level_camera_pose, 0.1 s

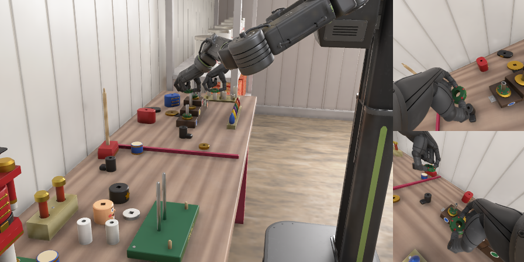R 76 379 1485, 0 95 -32, -100 0 0, 18, tips 14 18 91, 14 59 91, 5 38 54, -9 35 48, -18 35 43. L -26 343 1337, 2 96 27, 100 -1 -2, 18, tips 14 -18 91, 14 -59 92, 5 -38 54, -9 -35 49, -18 -35 44. Base. Camera 507, 0 34 94, 100 -1 0
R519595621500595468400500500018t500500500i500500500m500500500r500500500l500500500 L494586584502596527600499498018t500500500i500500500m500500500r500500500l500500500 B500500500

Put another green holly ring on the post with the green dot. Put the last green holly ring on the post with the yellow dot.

R513587635505595468401502488003t501503499i501495499 L494587598503596526600499493002t500498499i500505499l501501501
